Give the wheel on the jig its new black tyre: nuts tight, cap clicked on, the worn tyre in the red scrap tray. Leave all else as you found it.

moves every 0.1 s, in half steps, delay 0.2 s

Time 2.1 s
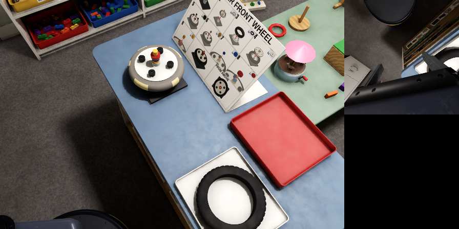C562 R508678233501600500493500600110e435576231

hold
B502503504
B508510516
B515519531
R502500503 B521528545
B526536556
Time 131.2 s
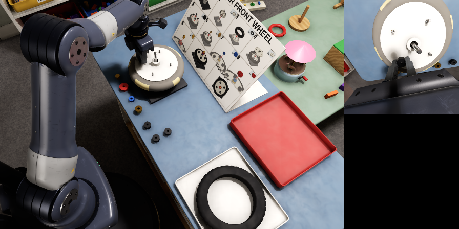C562 R475687410500600500567500426023e447592338

R501498497
R501498497500508500500
R501498497500550500500
R499498498500594500500
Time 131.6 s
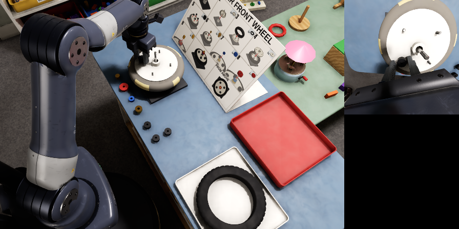C562 R475687410500600500581500441034e447592338

R499498498499616498500
R499498498499620498500
R501498497500620500500
R501498497500618500500
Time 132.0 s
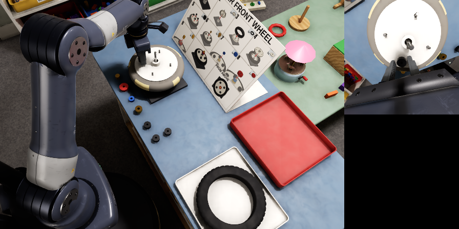C562 R474686410500600500524500403034e446592338

R501500497499618498500
R499500498499618498500
R499498498500620500500
R499498498500620500500
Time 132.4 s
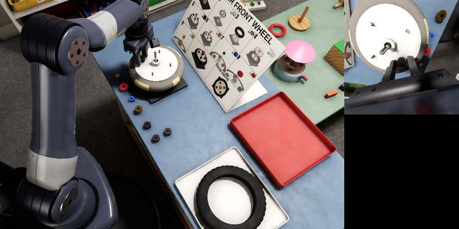C562 R475687410500600500440500420034e447592338

R501498497500620500500
R501498497500618500500
R501498497498618501500
R499498498498618501500
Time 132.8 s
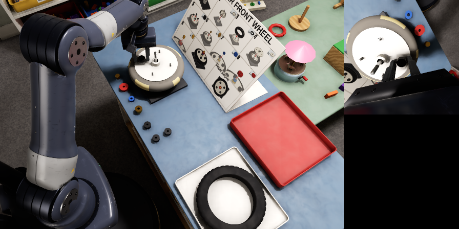C562 R475687410500600500400500497034e446592338

R499498498499618498500
R501498497499620498500
R501498497500618500500
R501500497500620500500
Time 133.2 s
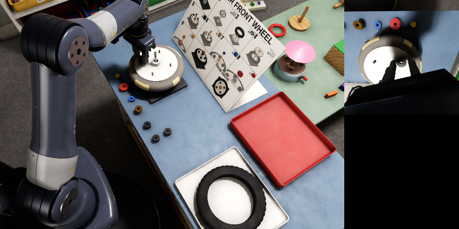C562 R474686410500600500427500568034e446592338

R499498498500622500500
R499498498499620498500
R499498498499618498500
R499500498500618500500
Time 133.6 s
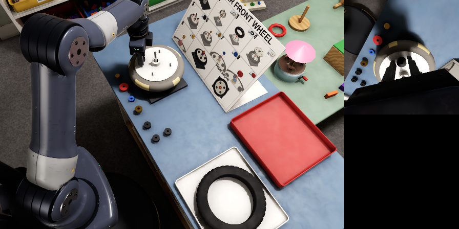C562 R475686410500600500518500598034e447592338

R501498497500620500500
R501498497499610498466
R501498497499570498500
R499498498500524500500
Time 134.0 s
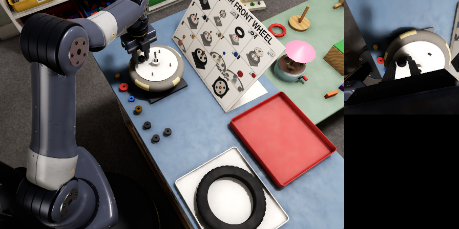C562 R475686409500600500587500549034e447592338

hold
R499498498500492500500
R499498498501450502500
R499498498501406502500
